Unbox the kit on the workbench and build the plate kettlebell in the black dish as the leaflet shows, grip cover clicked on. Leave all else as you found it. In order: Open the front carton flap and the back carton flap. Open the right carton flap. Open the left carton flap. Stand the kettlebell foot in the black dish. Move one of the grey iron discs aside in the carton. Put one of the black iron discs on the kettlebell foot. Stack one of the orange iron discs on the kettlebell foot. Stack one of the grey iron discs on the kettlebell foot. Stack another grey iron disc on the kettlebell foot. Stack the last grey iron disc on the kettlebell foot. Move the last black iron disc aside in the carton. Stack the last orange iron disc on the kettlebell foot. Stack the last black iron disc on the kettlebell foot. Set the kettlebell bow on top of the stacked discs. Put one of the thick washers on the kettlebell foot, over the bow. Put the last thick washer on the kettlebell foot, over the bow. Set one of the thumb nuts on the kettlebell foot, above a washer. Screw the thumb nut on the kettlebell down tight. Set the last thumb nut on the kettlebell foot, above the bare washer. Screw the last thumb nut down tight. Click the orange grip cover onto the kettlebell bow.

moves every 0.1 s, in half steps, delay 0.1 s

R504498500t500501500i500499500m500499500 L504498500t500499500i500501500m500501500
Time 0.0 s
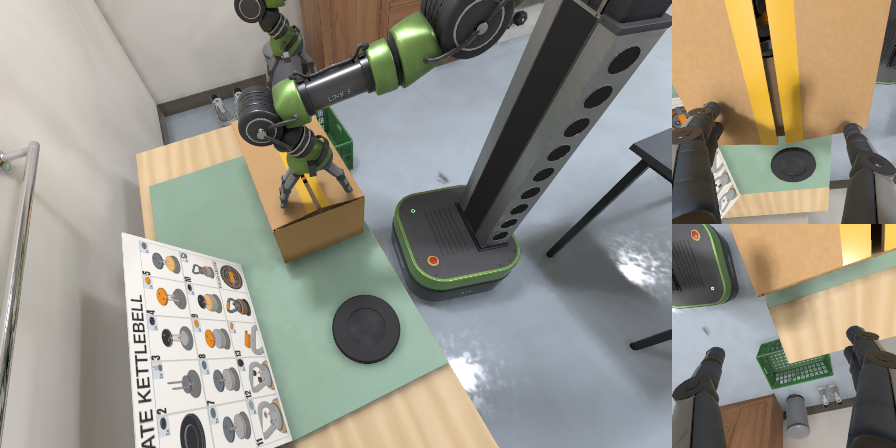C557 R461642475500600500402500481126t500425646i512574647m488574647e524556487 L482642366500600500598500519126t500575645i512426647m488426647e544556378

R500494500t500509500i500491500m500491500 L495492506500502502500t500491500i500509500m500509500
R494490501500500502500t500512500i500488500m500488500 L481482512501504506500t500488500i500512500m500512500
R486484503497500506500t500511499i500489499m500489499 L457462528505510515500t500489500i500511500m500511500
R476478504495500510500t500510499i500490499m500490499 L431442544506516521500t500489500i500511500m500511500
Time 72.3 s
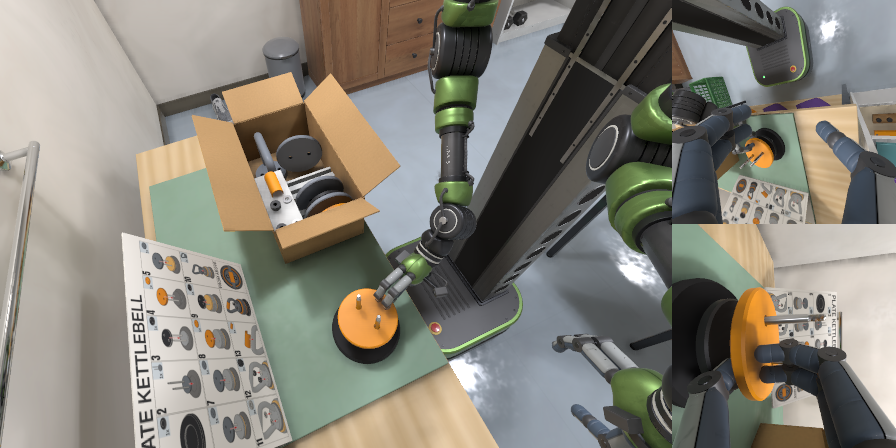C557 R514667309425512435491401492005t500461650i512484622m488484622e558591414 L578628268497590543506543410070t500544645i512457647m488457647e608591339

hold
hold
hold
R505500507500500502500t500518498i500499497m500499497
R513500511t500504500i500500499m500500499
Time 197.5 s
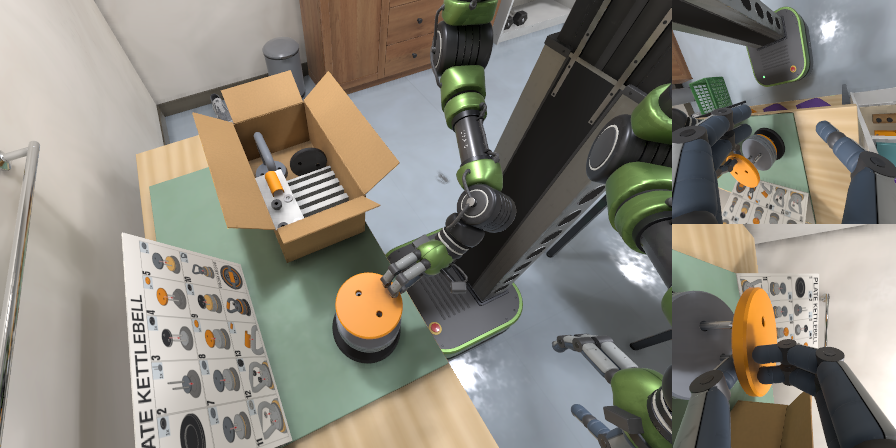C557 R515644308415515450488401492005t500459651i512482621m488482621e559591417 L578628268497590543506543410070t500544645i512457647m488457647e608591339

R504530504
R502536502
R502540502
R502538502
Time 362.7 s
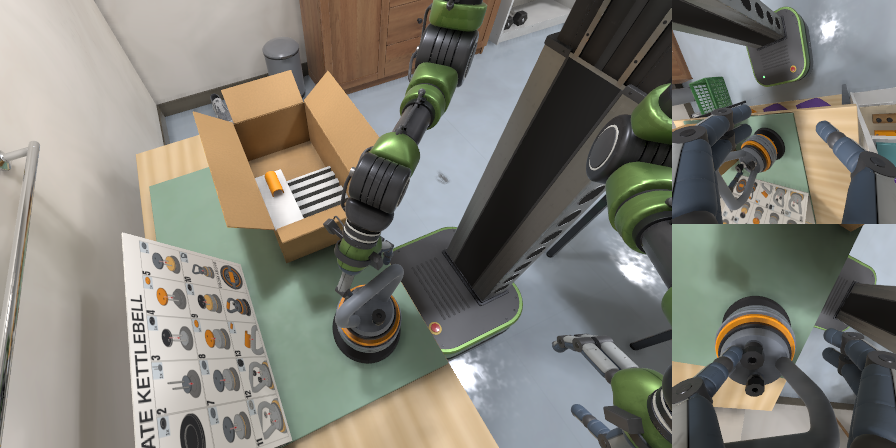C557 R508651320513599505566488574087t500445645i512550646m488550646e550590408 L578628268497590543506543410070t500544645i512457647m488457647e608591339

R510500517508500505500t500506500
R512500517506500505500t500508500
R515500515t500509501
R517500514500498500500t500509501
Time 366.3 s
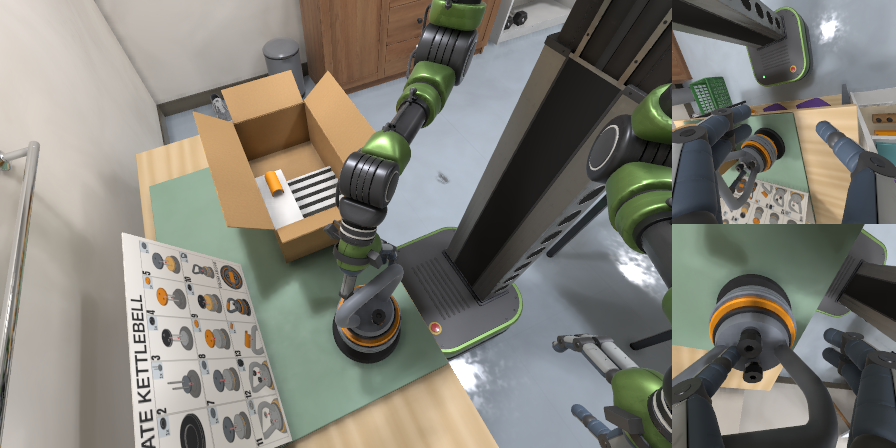C557 R511651317523597494564489576088t500445645i512550646m488550646e550590410 L578628268497590543506543410070t500544645i512457647m488457647e608591339

R492498515515500514500t500507501
R496498518515500512500t500508500
R500498518513502509500t500509500
R502500520513502509500
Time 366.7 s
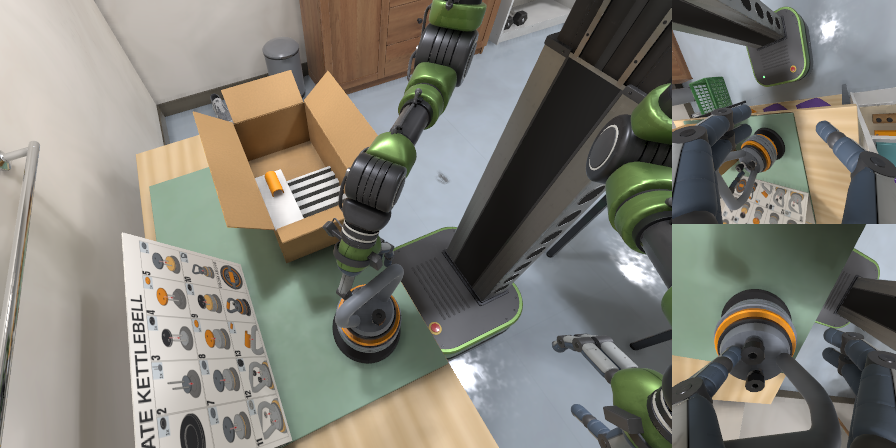C557 R509651319516599502565488575087t500445645i512550646m488550646e550590408 L578628268497590543506543410070t500544645i512457647m488457647e608591339

R504500520511500509500t500509500
R508500519509500507500t500510501
R512498519508500505500
R514500517
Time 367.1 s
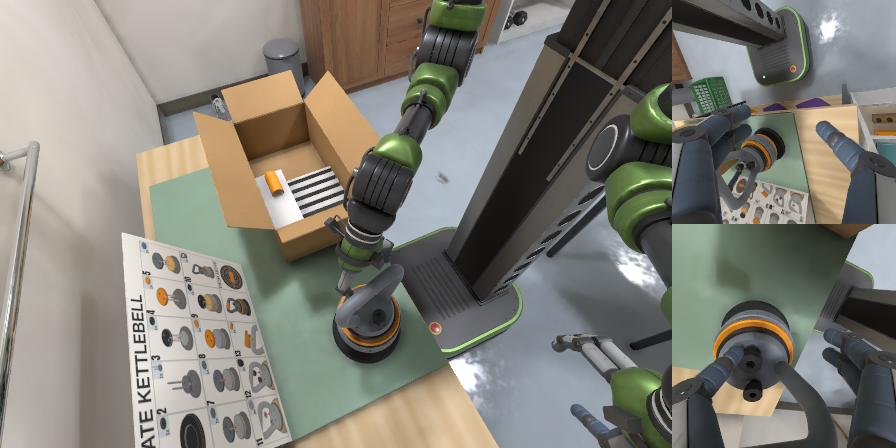C557 R508651321511599508566487574085t500447645i512550646m488550646e550590408 L577628268497590543506543410070t500544645i512457647m488457647e608591339

R516500518504498502500
R517500514t500508500
R517500512500498500500
R517500508496498496500t500503500
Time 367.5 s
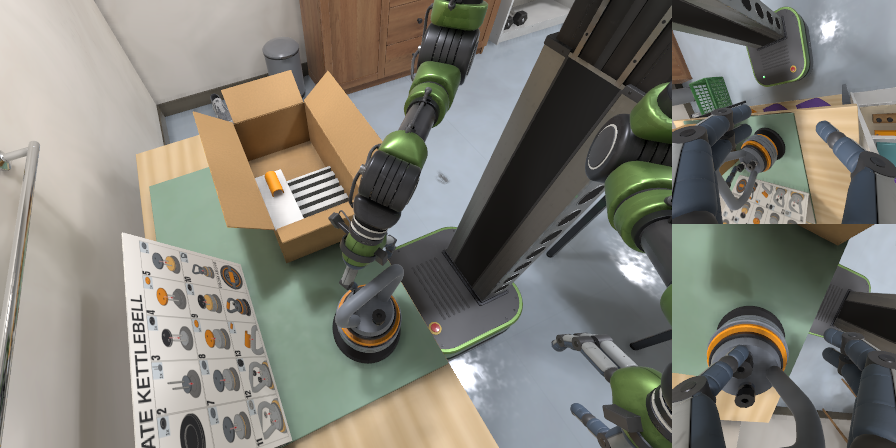C557 R510651324510599510567486573079t500453646i512550646m488550646e552590410 L578628268497590543506543410070t500544645i512457647m488457647e608591339

R517500508494498495500t500500501
R515500508494498495500t500497500
R513500507494500495500t500496500
R514500503493500493500t500495499
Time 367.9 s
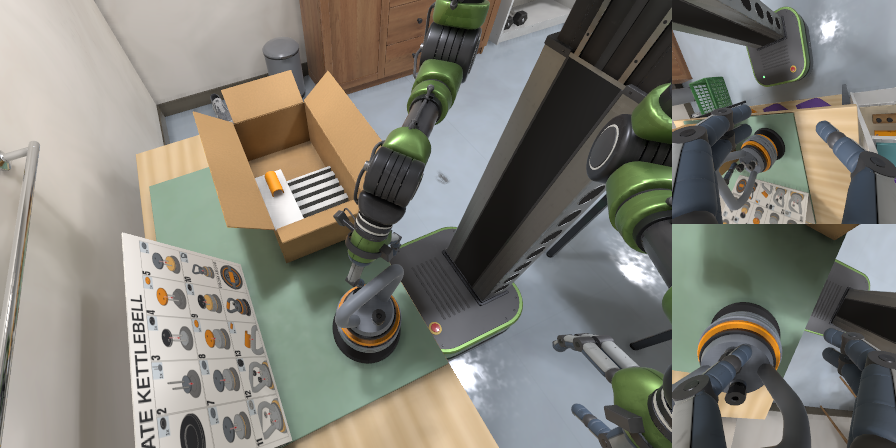C557 R512651325511599508566487574077t500455646i512550646m488550646e553591412 L578628268497590543506543410070t500544645i512457647m488457647e608591339

R514500501491500491500t500495499
R514500497489500491500t500495500
R515500495489500491500t500495500
R515500493489500491500
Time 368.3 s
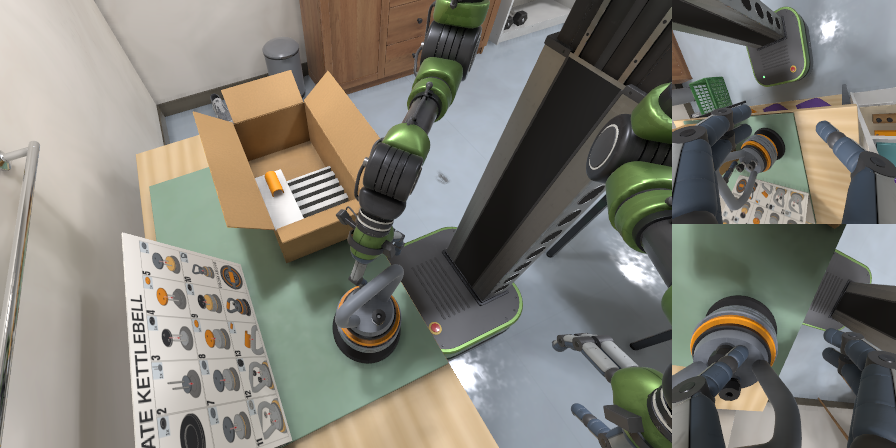C557 R515651325516599503566487574081t500452645i512550646m488550646e554591415 L578628268497590543506543410070t500544645i512457647m488457647e608591338

R511500491489498491500t500495500
R509500489489498491500
R505500486489498491500t500494499
R504500484489500491500
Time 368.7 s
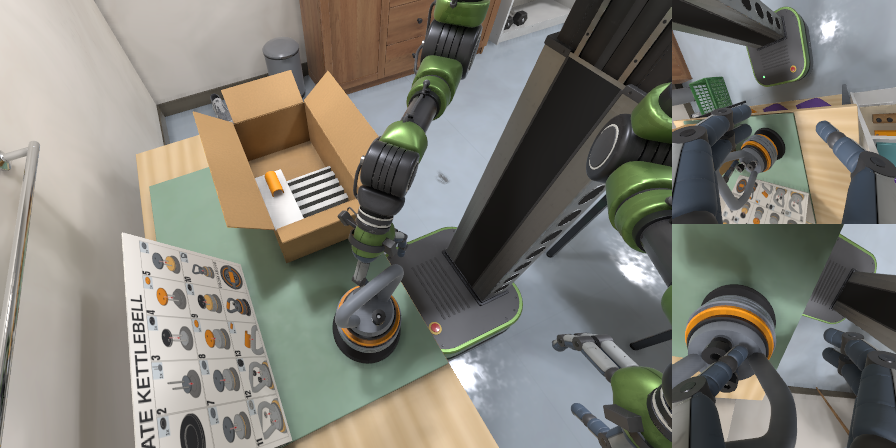C557 R517651324521598497565488575081t500451646i512550646m488550646e554591416 L578628268497590543506543410070t500544645i512457647m488457647e608591338

R502500484489500491500
R499500486491500491500t500493499
R495502485493500493500t500492499
R491502487494500495500t500491499
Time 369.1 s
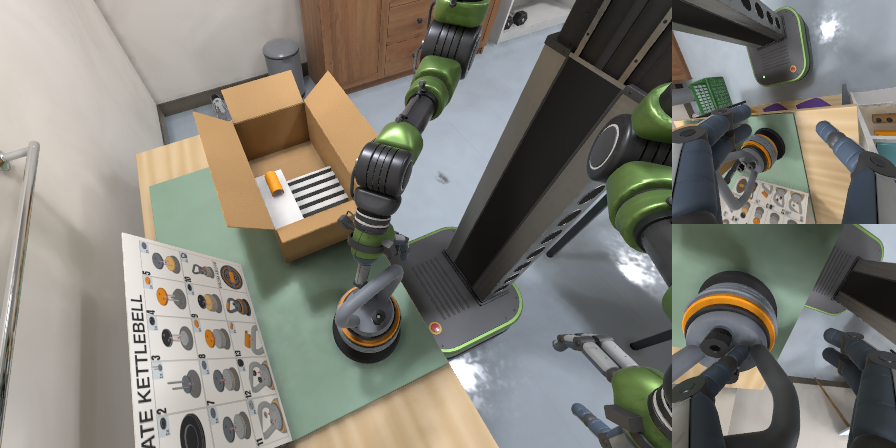C557 R518651321526596491564490576081t500452645i512550646m488550646e554591416 L578628268497590543506543410070t500544645i512457647m488457647e608591338

R487502487494500497500
R485502488496500498500t500490499
R483502488496500498500t500489499
R481500492
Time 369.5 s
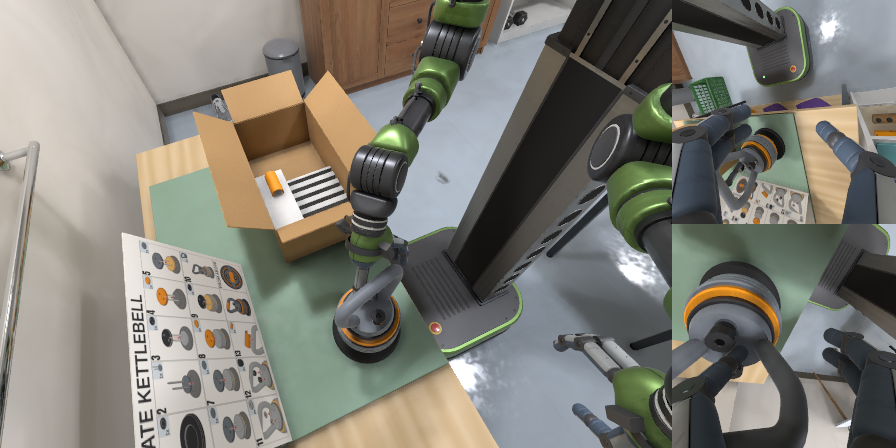C557 R517652319528595488563491577081t500452645i512550646m488550646e553591415 L578628268497590543506543410070t500544645i512457647m488457647e608591338

R478500496502502500500t500490499
R480500498t500494500
R482500500506502503500t500498500
R486498501506502505500t500501500
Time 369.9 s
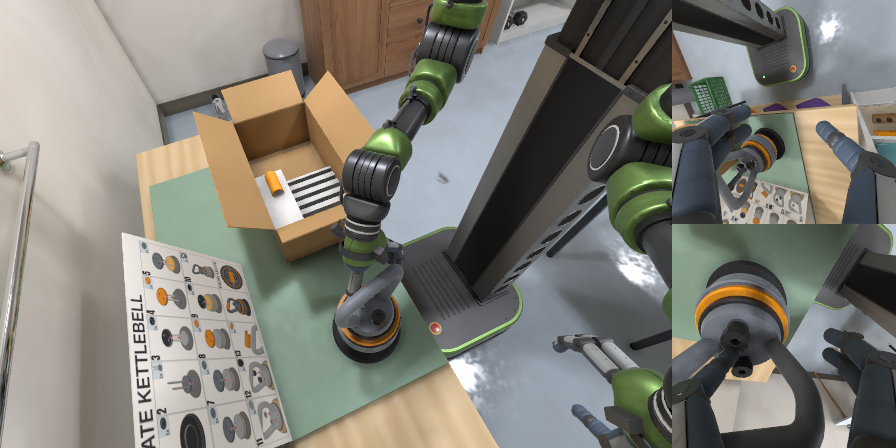C557 R514652317529595488563490577091t500441645i512550646m488550646e551591413 L578628268497590543506543410070t500544645i512457647m488457647e608591338

R488498503507502507500t500504500
R487498505509502509500t500505501
R487498505511502511500t500506501
R487498507511502511500t500507501
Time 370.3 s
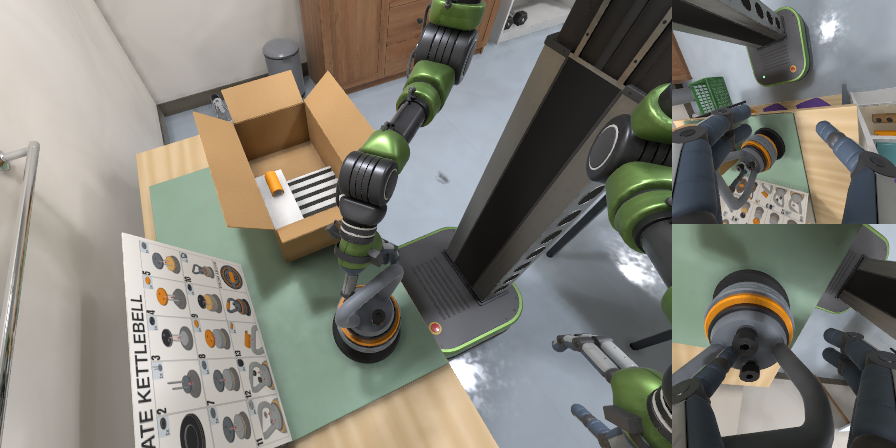C557 R512652317526596492564489576090t500442645i512550646m488550646e550590411 L578628268497590543506543410070t500544645i512457647m488457647e608591339

R489498509513500511500t500507501
R491498513513500511500t500507500
R492498517515500512500t500508500
R496498518515502512500
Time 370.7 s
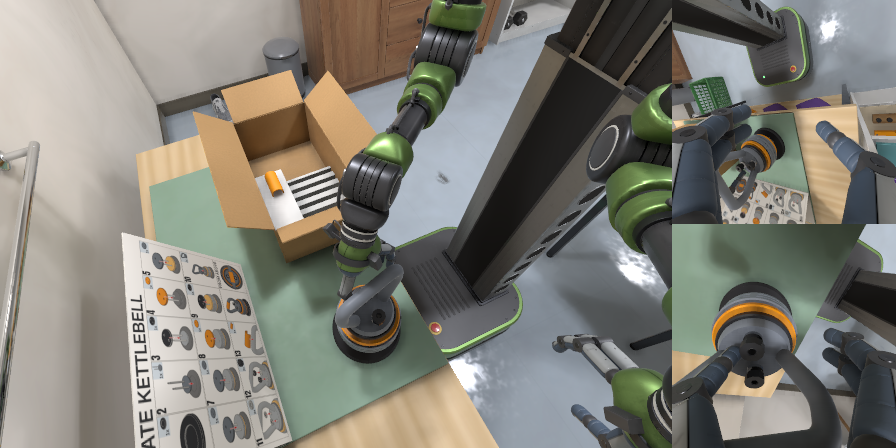C557 R510651318520598498564488576088t500445645i512550646m488550646e550590409 L578628268497590543506543410070t500544645i512457647m488457647e608591339

R500498518515502512500t500508500
R504498518511500511500t500509501
R508498521509500509500t500509501
R510498521509500507500t500509501
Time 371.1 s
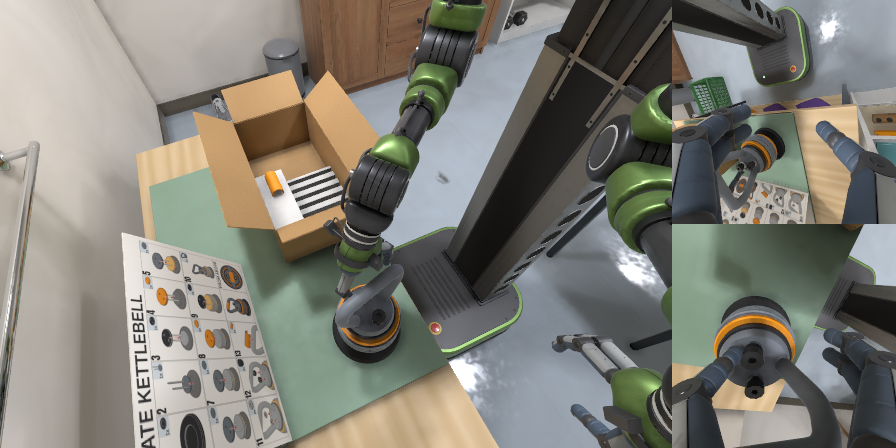C557 R508651320514599505566487574086t500446645i512550646m488550646e550590408 L578628268497590543506543410070t500544645i512457647m488457647e608591339

R512500519508500505500t500509500
R514500517t500510500
R517500514
R517498512
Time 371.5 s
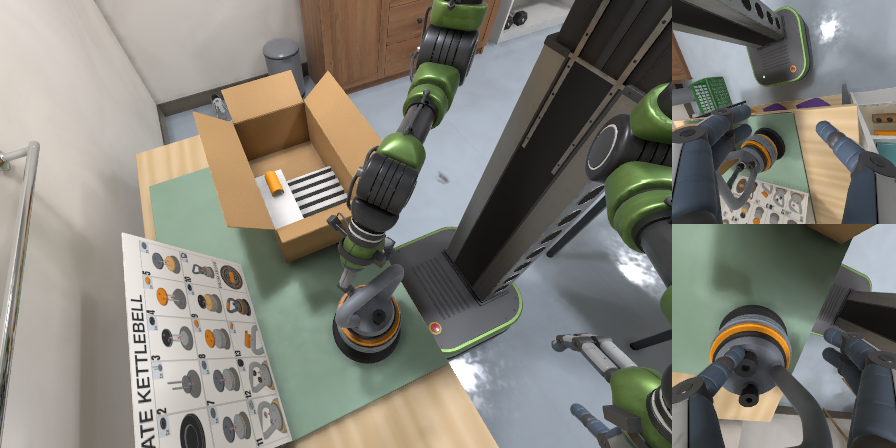C557 R509651323510599510567486573083t500449645i512550646m488550646e551590409 L577628268497590543506543410070t500544645i512457647m488457647e608591339

R517498512498498498500t500505501
R517498510t500502501
R517500508494498495500t500499500
R514500505492498495500t500495500
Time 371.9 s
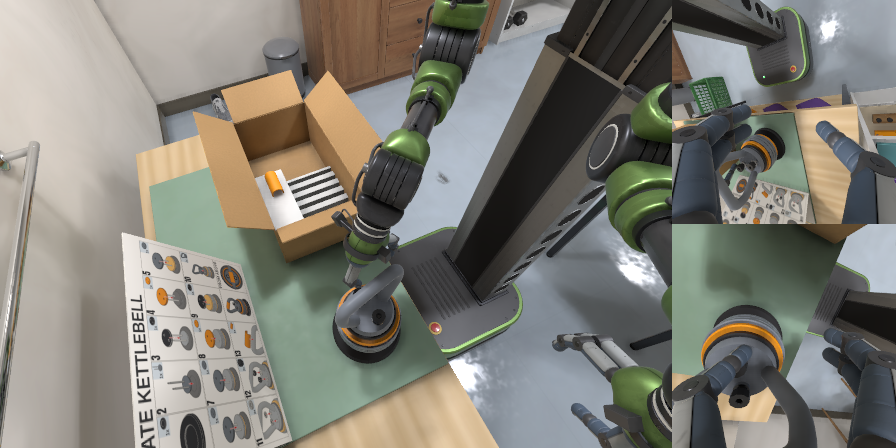C557 R511651325510599509567486573076t500456646i512550646m488550646e552590411 L578628268497590543506543410070t500544645i512457647m488457647e608591339

R514500503491498493500t500494499
R516500504491500493500t500494499
R516500502491500491500t500494499
R514500497491500491500t500494500
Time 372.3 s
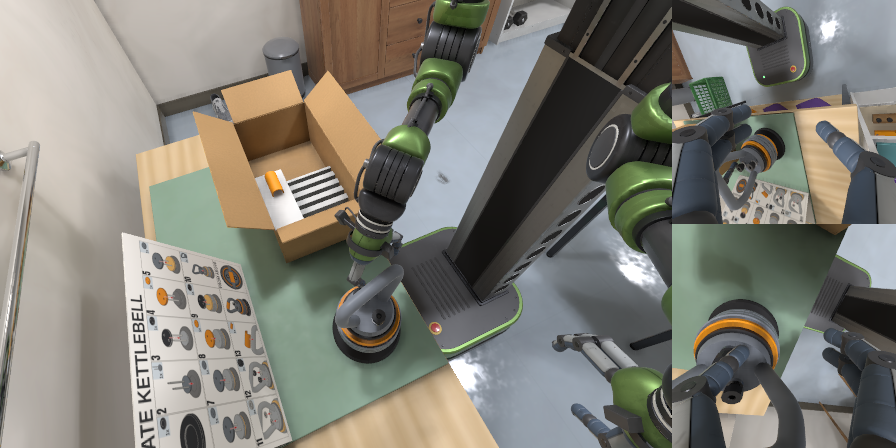C557 R513651325513599505566487574080t500452645i512550646m488550646e553591414 L578628268497590543506543410070t500544645i512457647m488457647e608591338

R513500493491498491500
R511500489489498491500t500495500
R511500489489498491500
R509500487487500491500
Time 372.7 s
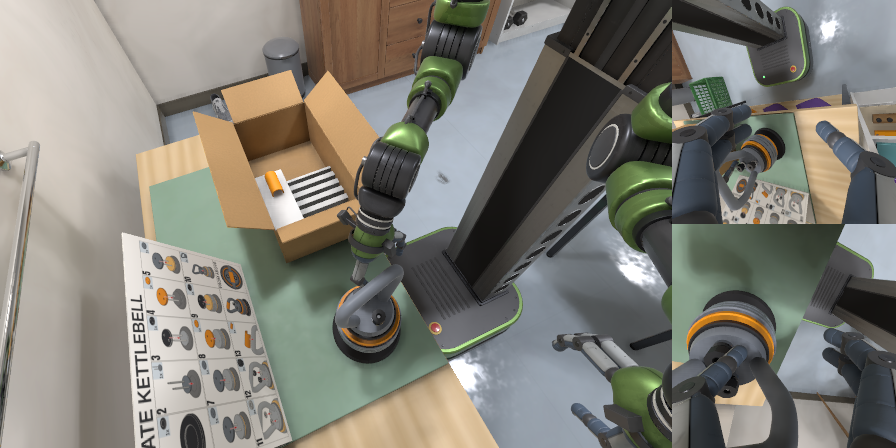C557 R516652325518598500565488575082t500451646i512550646m488550646e554591416 L578628268497590543506543410070t500544645i512457647m488457647e608591338

R507500487489500491500t500494499
R503500486489500491500t500493499
R500500484491500491500
R496500483491500493500
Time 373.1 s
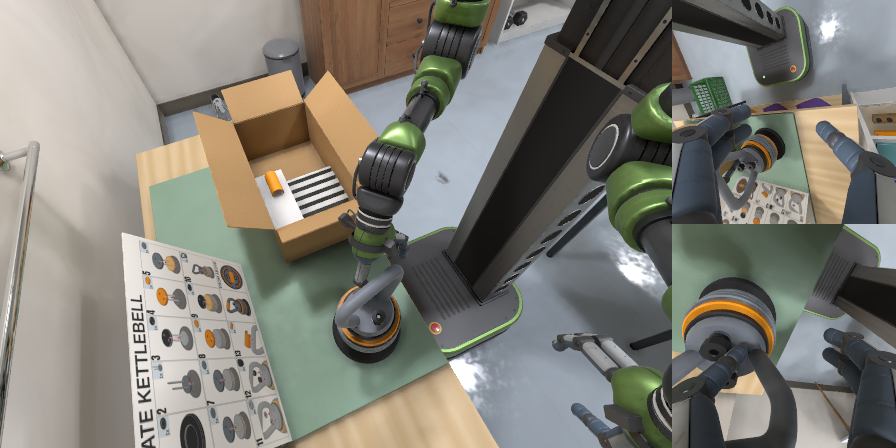C557 R517652323523597494565489576082t500451645i512550646m488550646e554591416 L578628268497590543506543410070t500544645i512457647m488457647e608591338

R494500483493500493500t500492499
R491500485493500493500
R489500487494500495500t500490499
R485502488
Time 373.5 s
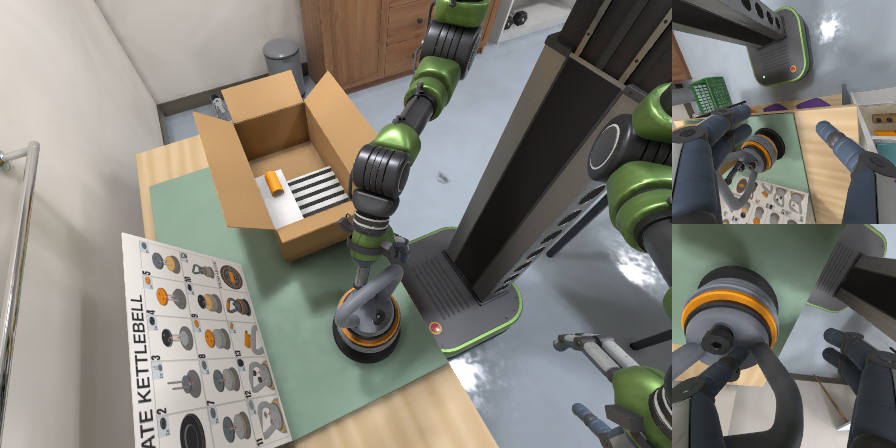C557 R518652320527596490564490576081t500452645i512550646m488550646e553591416 L578628268497590543506543410070t500544645i512457647m488457647e608591338

R481502490t500489499
R479502492498502500500
R480500494
R480500498502502500500t500494500
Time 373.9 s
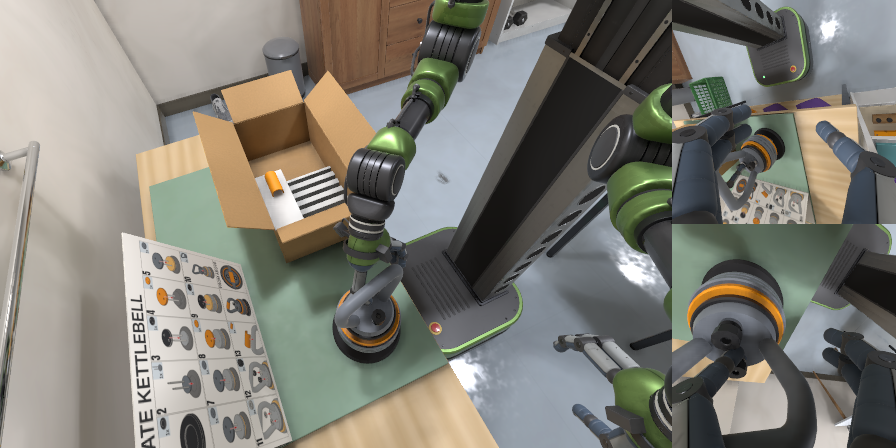C557 R516652318529595488563491577087t500446645i512550646m488550646e552591414 L578628268497590543506543410070t500544645i512457647m488457647e608591338

R482500502504502502500t500498500
R484498502508502505500t500501500
R486498503507502507500t500504501
R488496503509502509500t500505501
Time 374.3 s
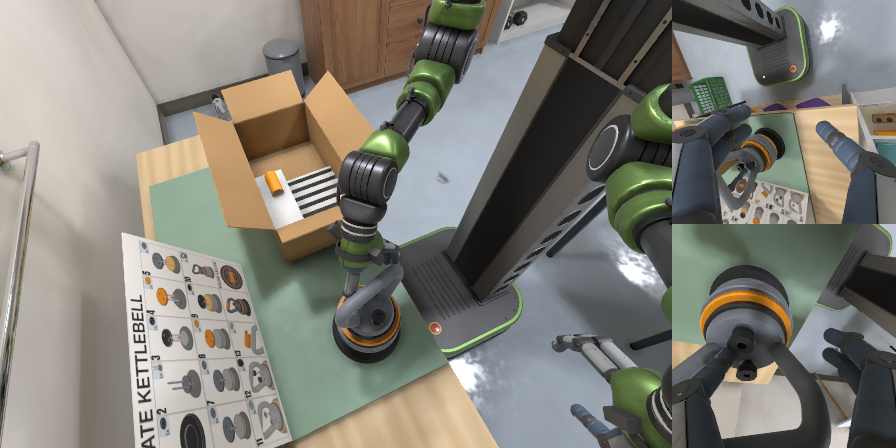C557 R513652317528595489563490577092t500441645i512550646m488550646e551590412 L577628268497590543506543410070t500544645i512457647m488457647e608591338

R487498505511502509500t500506501
R489498509513500511500t500507500
R489498511513500511500t500507500
R491496513515500514500t500507500
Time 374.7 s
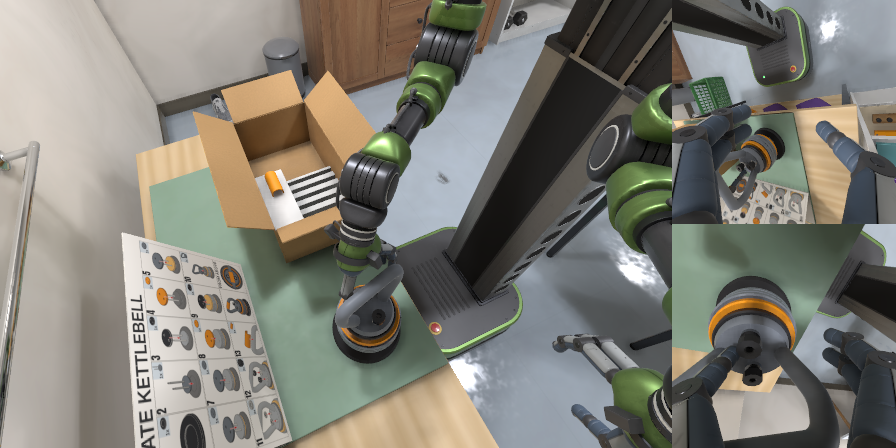C557 R511652317523597495564489576089t500444645i512550646m488550646e550590410 L578628268497590543506543410070t500544645i512457647m488457647e608591339

R494496516513502513500t500508500
R498496518513502511500t500508501
R500498518513500511500t500509501
R502498518513500511500
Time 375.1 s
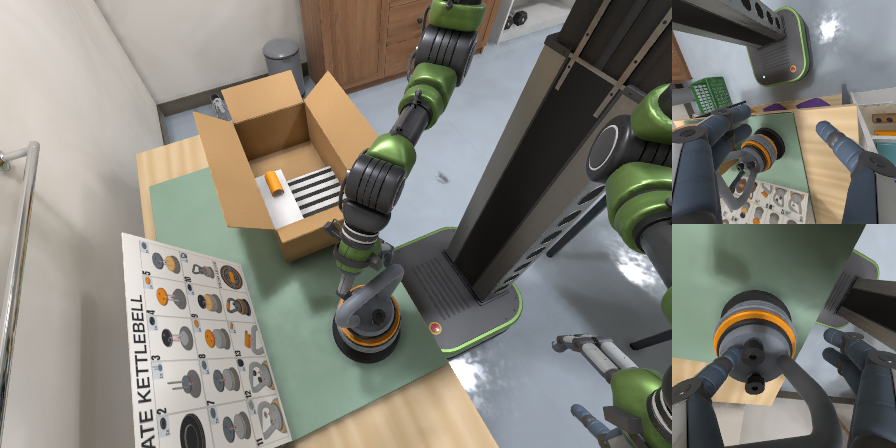C557 R509652319516599502565488575087t500445645i512550646m488550646e550590408 L578628268497590543506543410070t500544645i512457647m488457647e608591339

R506498519511500509500t500510501
R510500519
R512500517506500503500t500510500
R514500517504500502500
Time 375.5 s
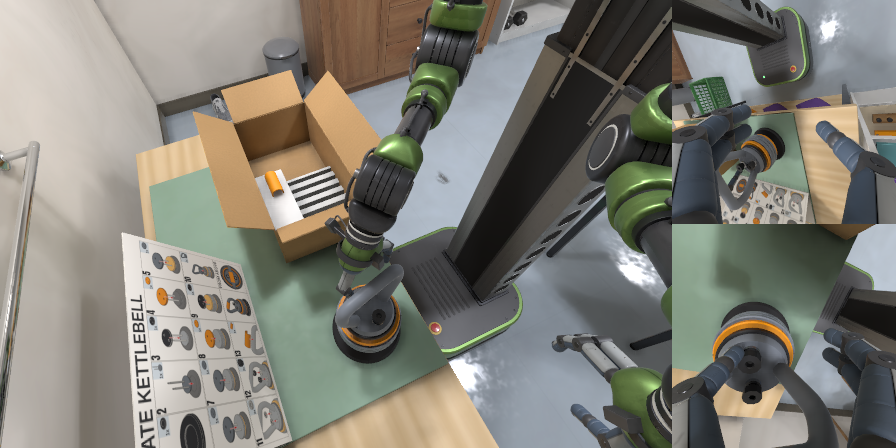C557 R508651321511599508566487574085t500447646i512550646m488550646e551590408 L578628268497590543506543410070t500544645i512457647m488457647e608591339

R517500516504498502500
R517500514500498500500
R517500510498498498500
R517500508496498496500t500499500
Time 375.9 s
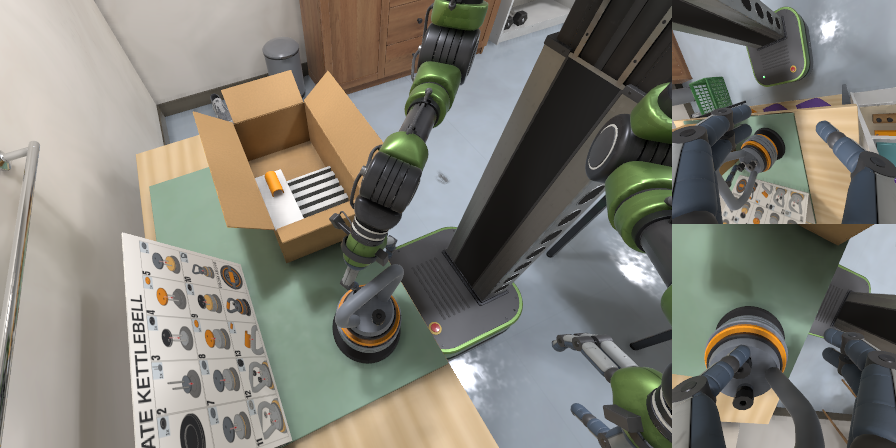C557 R510652324509599510567486573078t500455645i512550646m488550646e552590410 L578628268497590543506543410070t500544645i512457647m488457647e608591339

R515500508494498495500t500497500
R513500507494498495500t500495500
R514500505493500493500t500495500
R516498502491500493500t500495500
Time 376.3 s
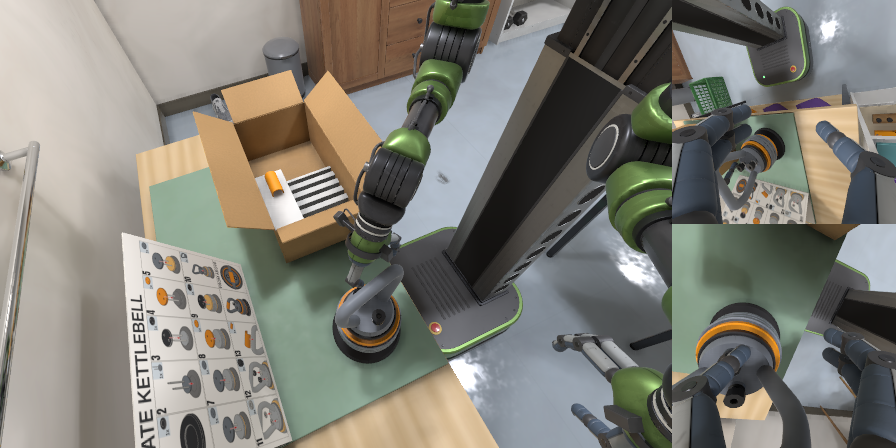C557 R512652325512599508566487574079t500454646i512550646m488550646e553591413 L578628268497590543506543410070t500544645i512457647m488457647e608591339

R516500498489500491500t500495500
R517500496489500491500t500495500
R515500495489500491500t500495500
R513500493489498491500t500494500
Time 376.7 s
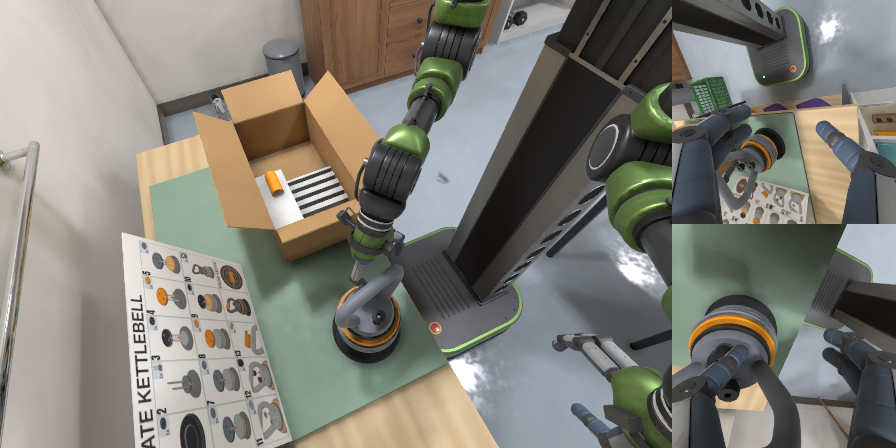C557 R515652325516599502566488574081t500451646i512550646m488550646e554591415 L578628268497590543506543410070t500544645i512457647m488457647e608591338

R509500491489498491500
R505500486489498491500
R506500484489500491500t500494499
R504500484489500491500
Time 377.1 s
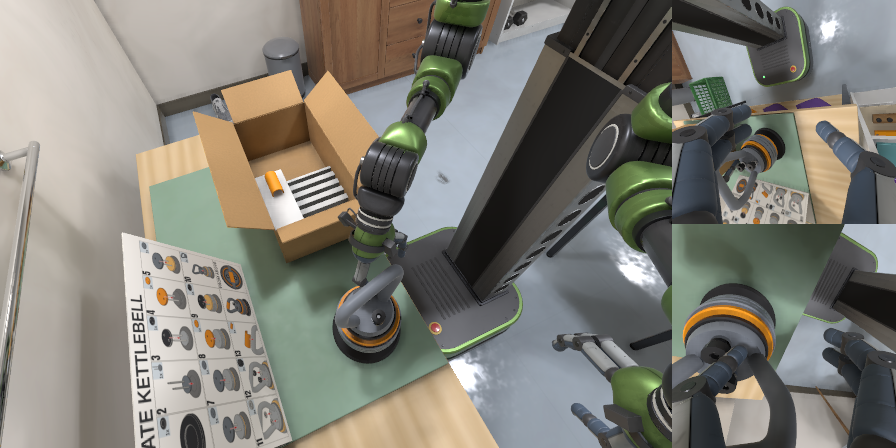C557 R517652324521598497565489575082t500451646i512550646m488550646e554591416 L578628268497590543506543410070t500544645i512457647m488457647e608591338

R502500484491500491500t500493499
R495500485493500493500
R491500485494500495500t500492499
R489502487494500495500
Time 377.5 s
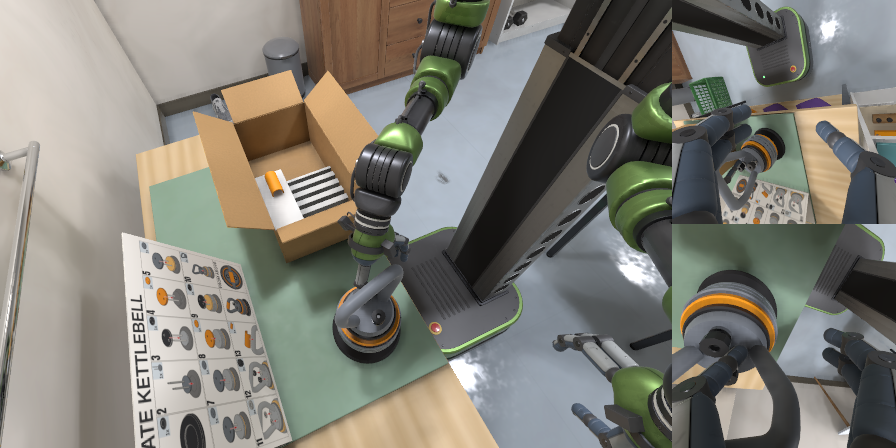C557 R518652321526596491564489576081t500451646i512550646m488550646e554591416 L578628268497590543506543410070t500544645i512457647m488457647e608591338

R487502487494500495500t500490498
R485502486494500495500
R481500490
R478500494500502500500t500491499
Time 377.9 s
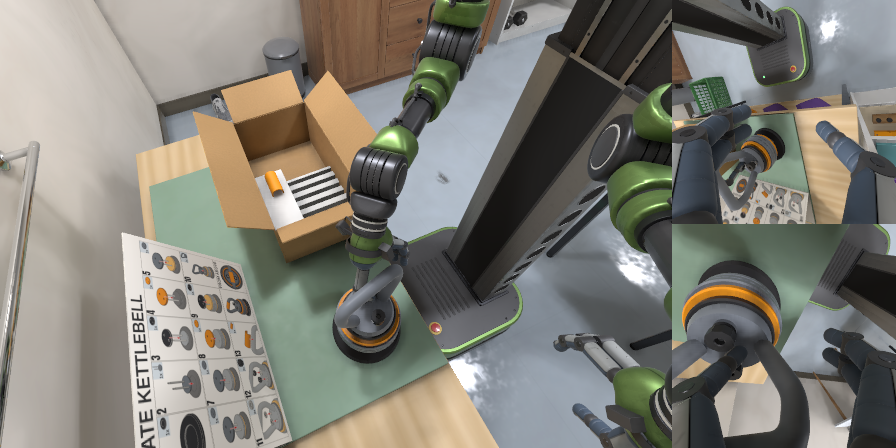C557 R517652319529595489563490577083t500450645i512550646m488550646e553591415 L578628268497590543506543410070t500544645i512457647m488457647e608591338

R480498496
R480498500504502502500t500496500
R484498502504502502500t500499500
R484498502505502507500t500502500
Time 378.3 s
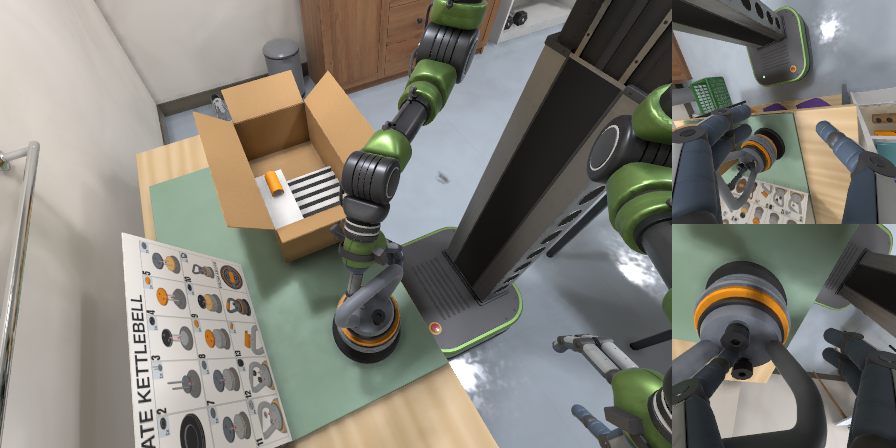C557 R514652317529595489563490577091t500442644i512550646m488550646e551591413 L578628268497590543506543410070t500544645i512457647m488457647e608591338

R485498505509502509500t500504501
R485498505511502509500t500505501
R487498505511502509500t500506501
R487498509513502511500t500506501
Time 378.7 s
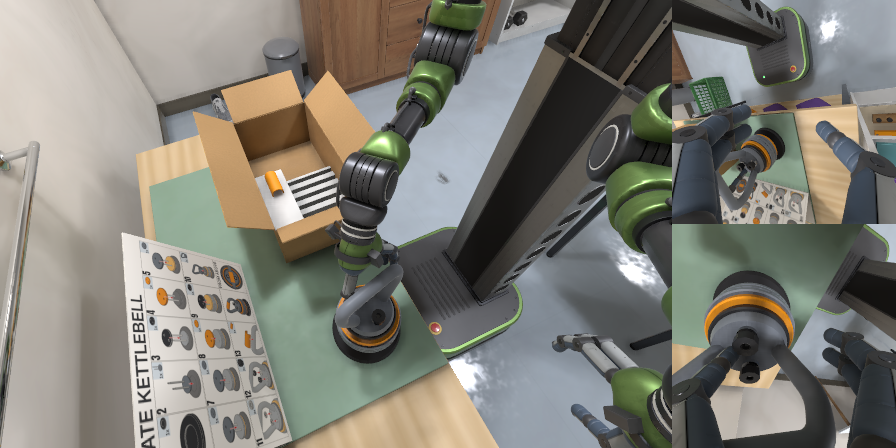C557 R512652317525596492564489576090t500443645i512550646m488550646e550590410 L578628268497590543506543410070t500544645i512457647m488457647e608591338

R489498513513502513500t500507501
R490498517515502514500t500507500
R492498517515502514500t500508500
R496498520515500512500
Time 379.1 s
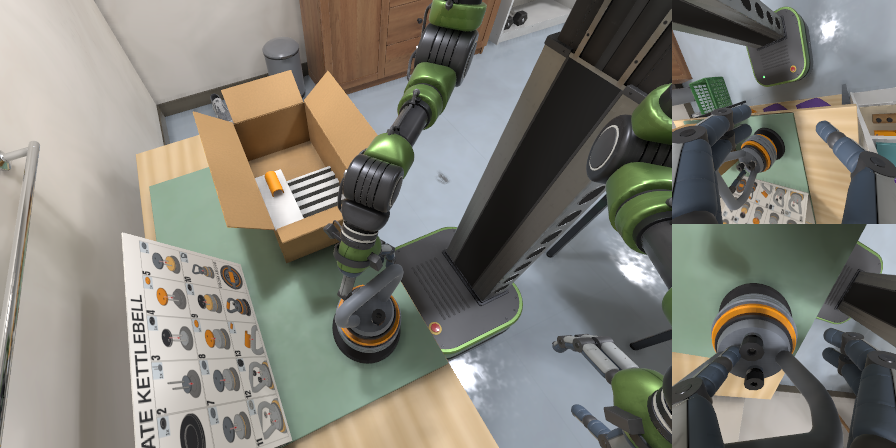C557 R509652318519598499565489575088t500445645i512550646m488550646e550590409 L578628268497590543506543410070t500544645i512457647m488457647e608591339

R502500520513500509500t500509501
R504500520511500509500
R508500521511500507500t500510501
R510500521509500507500t500511501
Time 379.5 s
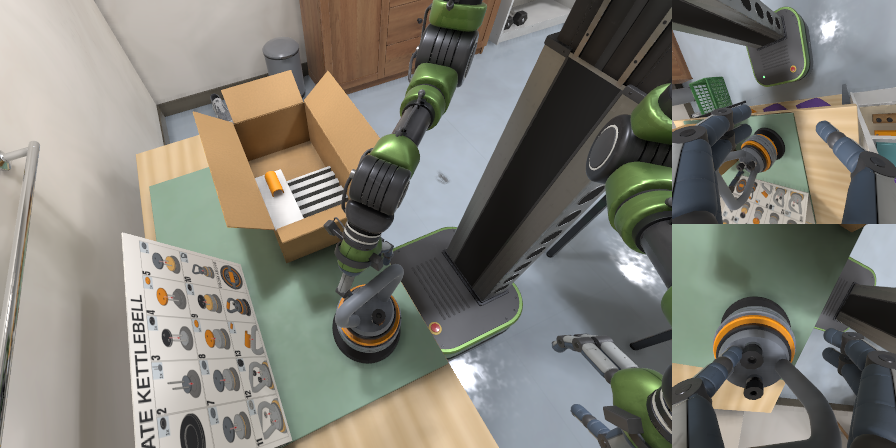C557 R508652320513599505565487574087t500445645i512550646m488550646e550590408 L578628268497590543506543410070t500544645i512457647m488457647e608591339

R512500521
R514502521t500513501
R516502522t500514501
R518502520
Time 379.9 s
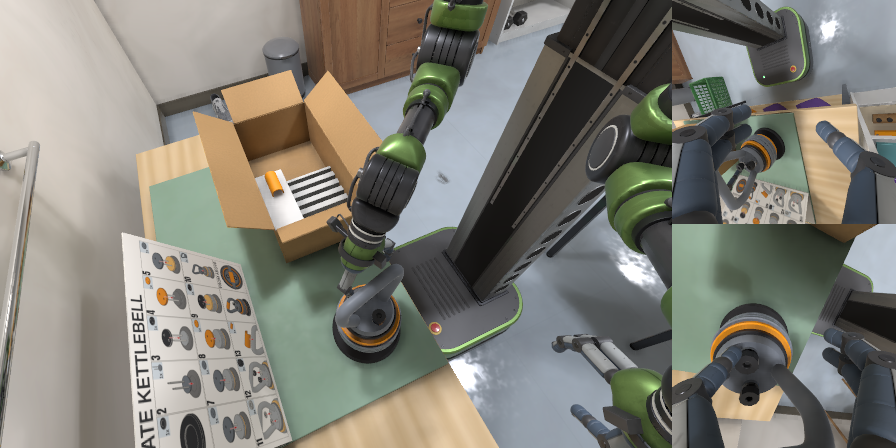C557 R509652322510599509566487574087t500445645i512550646m488550646e551590409 L577628268497590543506543410070t500544645i512457647m488457647e608591339

R521502516t500513500
R517500510496498498500t500505500
R516500506494500495500t500497500
R514500503493500493500t500492500
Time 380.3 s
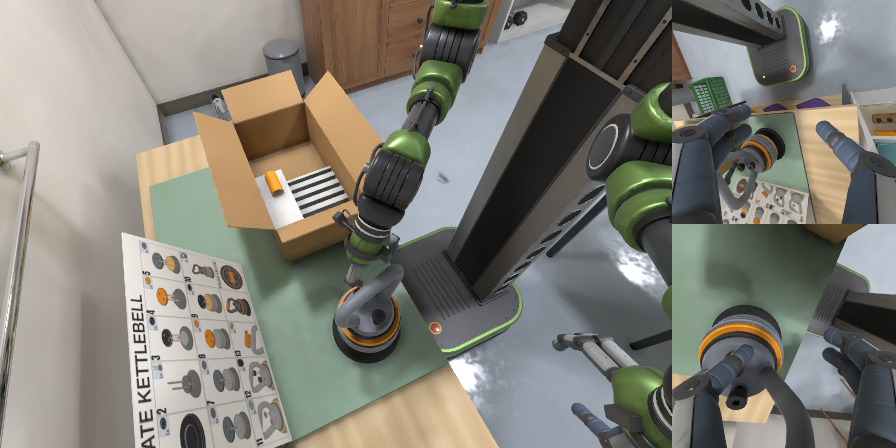C557 R512652325510599509566486574075t500458646i512550646m488550646e552591412 L578628268497590543506543410070t500544645i512457647m488457647e608591339

R514500503493500491500t500492499
R516498504491500491500
R516498500491500491500t500494499
R515498495489500491500t500495500
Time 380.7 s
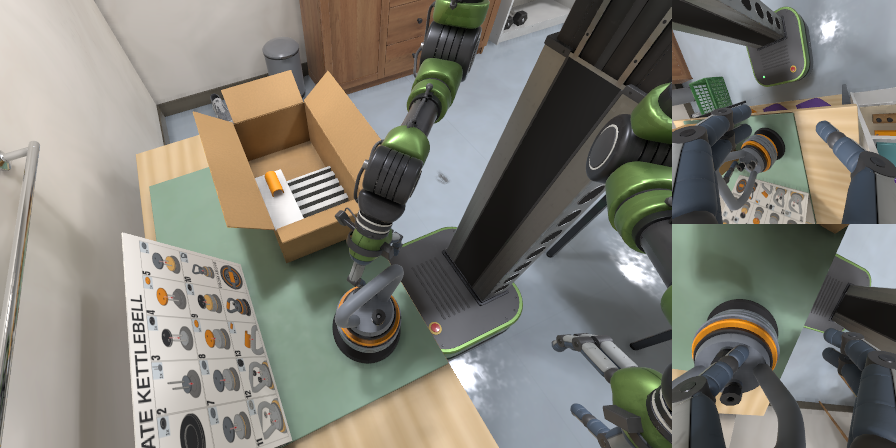C557 R514652325514599505566487574080t500452645i512550646m488550646e553591414 L577628268497590543506543410070t500544645i512457647m488457647e608591338

R513500491489500491500t500495500
R511500491489498491500
R511500489489498491500
R507500489489498491500t500494500
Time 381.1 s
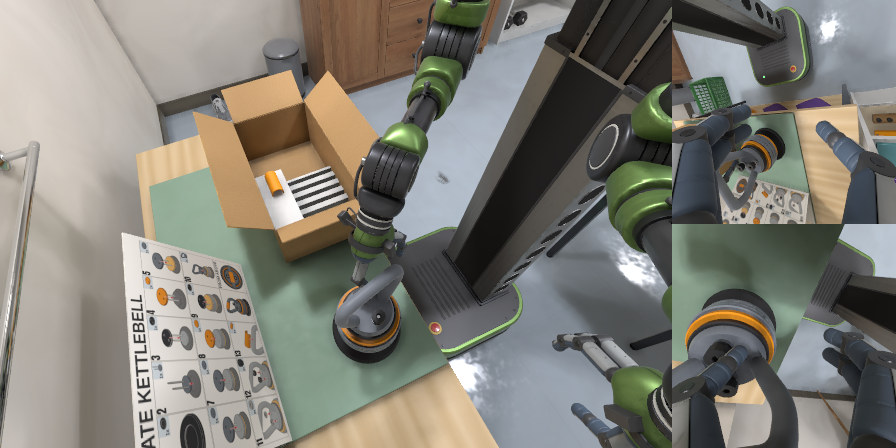C557 R516652324519598499565488575082t500451645i512550646m488550646e554591416 L578628268497590543506543410070t500544645i512457647m488457647e608591338

R503500486489500491500
R501500486491500493500t500493500
R498502484491500493500
R498502484491500493500t500492499
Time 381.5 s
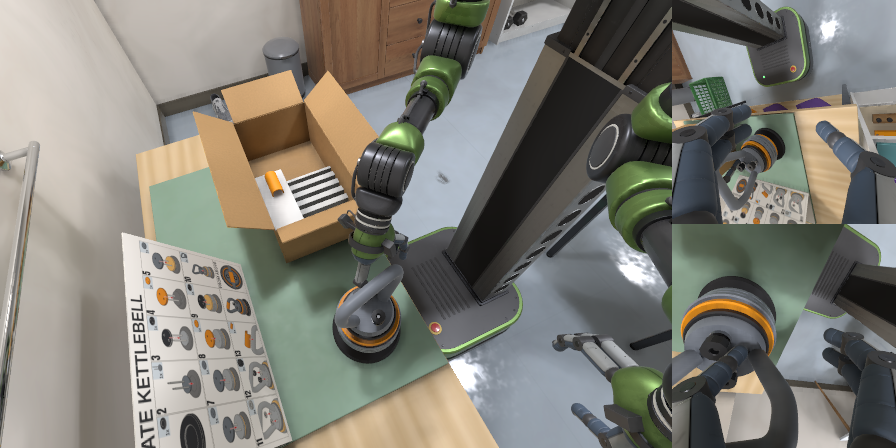C557 R517652323524597494565489576081t500451646i512550646m488550646e554591416 L578628268497590543506543410070t500544645i512457647m488457647e608591338

R495502485493500493500
R495500489494500495500t500490498
R495500493
Rt500490499
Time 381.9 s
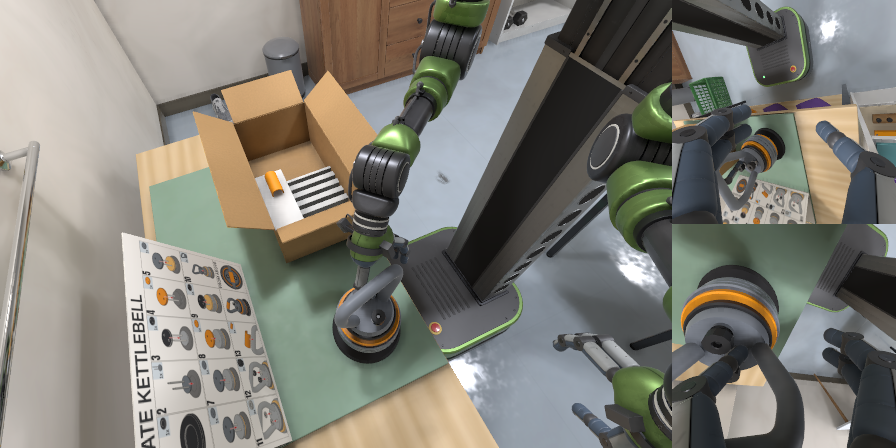C557 R518652320527596489564490576081t500452646i512550646m488550646e553591416 L578628268497590543506543410070t500544645i512457647m488457647e608591338

Rt500489499
hold
Rt500489499
R502500500t500489499
R510498503502502502500t500489499
R510498503
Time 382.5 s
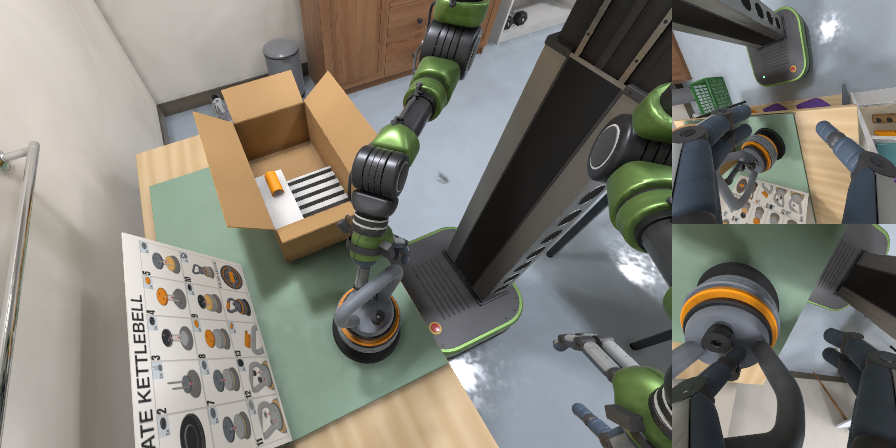C557 R518652320528595489564490576083t500450646i512550646m488550646e553591416 L578628268497590543506543410070t500544645i512457647m488457647e608591338

hold
R504498502502500500500t500498499
Rt500500499
Rt500502500
